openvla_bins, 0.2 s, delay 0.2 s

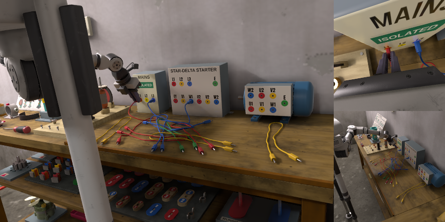R -140 -55 1287, 37 65 66, 85 5 -52, 10. Base. Camera 343, -11 -96 -26

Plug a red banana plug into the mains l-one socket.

128 128 128 128 128 128 56 128 128 128
